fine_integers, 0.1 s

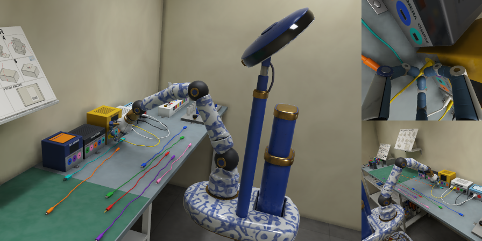R 684 -71 843, 60 -10 -79, 37 -85 38, 11, tips 0 -14 133, 11 7 132, -12 7 132. Base. Camera -179 1466 1573, 29 -90 -33, -94 -33 8
68413,-7123,84310,26550,7112,8546,1142,0,-1382,13267,1149,652,13204,-1233,685,13244,0,0,0

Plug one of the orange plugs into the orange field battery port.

68344,-7104,84293,26549,7114,8544,1440,0,-1462,13281,1281,724,13292,-1364,803,13244,0,0,0
